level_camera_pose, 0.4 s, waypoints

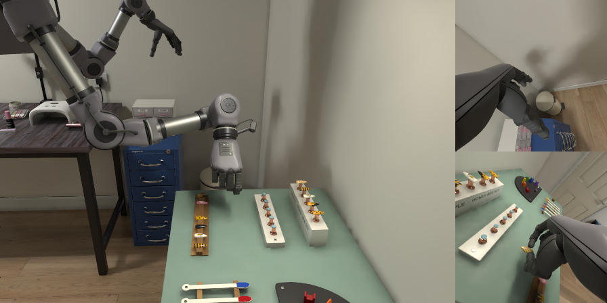R 21 471 766, -1 100 0, 10 0 -99, 1, tips 16 34 108, 22 56 110, 5 44 69, -11 41 61, -27 39 56. L -249 216 1418, 0 100 0, -87 0 -50, 96, tips 15 12 123, 26 -105 124, 5 -106 125, -16 -106 122, -40 -102 103. Base. Camera 1331, 1 42 91, 100 -2 0
R505618441499600500510500401001t500500500i500500500m500500500r500500500l500500500 L438554605500600500413500450096t500500500i500500500m500500500r500500500l500500500 B500500500

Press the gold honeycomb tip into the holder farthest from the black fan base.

R520618446500600500496500400000t501503499i500497499r500500501
